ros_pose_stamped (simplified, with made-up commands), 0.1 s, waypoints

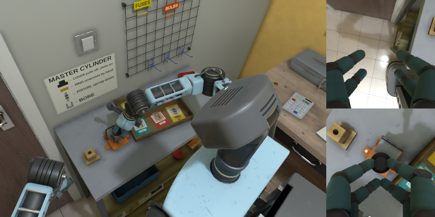R 485 -29 103, 32 16 -94, 45 -90 0, 16, tips 18 -15 130, 19 16 131, -19 6 127, -19 -7 127. L 415 298 159, 28 6 -96, 6 -100 -4, 49, tips 19 33 131, 19 -33 131, -19 -33 131, -19 33 131. Base. Camera 6 301 933, 41 -50 -76, -71 -70 8
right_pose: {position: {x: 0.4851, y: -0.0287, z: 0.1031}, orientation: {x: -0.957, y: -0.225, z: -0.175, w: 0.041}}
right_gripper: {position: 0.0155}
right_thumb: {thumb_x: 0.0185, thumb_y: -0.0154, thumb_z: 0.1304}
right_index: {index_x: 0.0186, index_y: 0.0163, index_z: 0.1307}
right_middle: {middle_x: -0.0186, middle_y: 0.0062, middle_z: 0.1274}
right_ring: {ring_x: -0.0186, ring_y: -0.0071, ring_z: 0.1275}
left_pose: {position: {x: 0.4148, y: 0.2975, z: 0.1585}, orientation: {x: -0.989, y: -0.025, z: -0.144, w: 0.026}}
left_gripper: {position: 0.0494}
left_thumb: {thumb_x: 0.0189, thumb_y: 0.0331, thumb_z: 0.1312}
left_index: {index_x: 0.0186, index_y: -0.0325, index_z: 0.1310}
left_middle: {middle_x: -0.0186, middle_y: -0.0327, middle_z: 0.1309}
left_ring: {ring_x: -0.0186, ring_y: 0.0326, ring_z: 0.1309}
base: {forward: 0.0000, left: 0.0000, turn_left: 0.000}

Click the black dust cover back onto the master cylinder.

right_pose: {position: {x: 0.4847, y: -0.0291, z: 0.0918}, orientation: {x: -0.958, y: -0.226, z: -0.170, w: 0.041}}
right_gripper: {position: 0.0011}
right_thumb: {thumb_x: 0.0184, thumb_y: -0.0079, thumb_z: 0.1274}
right_index: {index_x: 0.0186, index_y: 0.0034, index_z: 0.1259}
right_middle: {middle_x: -0.0186, middle_y: 0.0037, middle_z: 0.1264}
right_ring: {ring_x: -0.0186, ring_y: -0.0048, ring_z: 0.1263}
left_pose: {position: {x: 0.4158, y: 0.2976, z: 0.1584}, orientation: {x: -0.990, y: -0.018, z: -0.141, w: 0.027}}
left_gripper: {position: 0.0496}
left_index: {index_x: 0.0186, index_y: -0.0336, index_z: 0.1309}
left_middle: {middle_x: -0.0186, middle_y: -0.0326, middle_z: 0.1311}
left_ring: {ring_x: -0.0186, ring_y: 0.0325, ring_z: 0.1311}
base: {forward: 0.0003, left: -0.0001, turn_left: 0.001}
